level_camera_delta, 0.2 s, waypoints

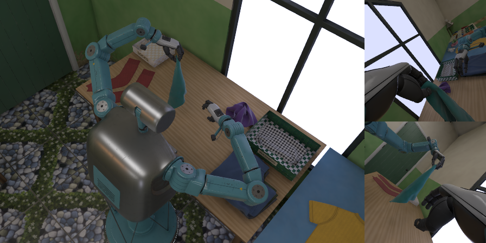R 158 1285 962, -26 82 51, -37 -57 73, 38, tips 15 20 124, 21 73 126, 4 74 125. L 3 1110 1146, 29 94 -15, -95 30 2, 0, tips 15 -44 122, 22 -57 125, 4 -54 124. Base. Camera 1538, 2 82 58, 100 -3 0

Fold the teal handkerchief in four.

R502500500500500500499t500500500i500500500m500500500 L503503497510510495500t502487494i499511496m500503499 B500500500
